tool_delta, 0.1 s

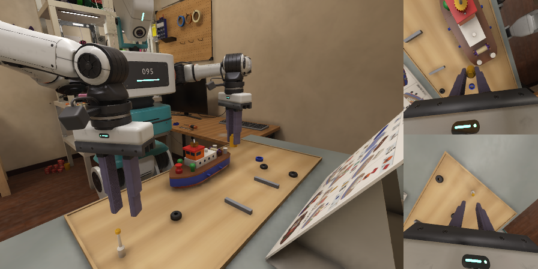R -155 241 331, 0 100 0, -97 0 24, 32. L 108 227 682, 1 100 0, -47 1 88, 26. Base. Camera 1161, -1 29 96, 100 3 0

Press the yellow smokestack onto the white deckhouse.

R525502502500501500500 L557514489500502499474 B500500500
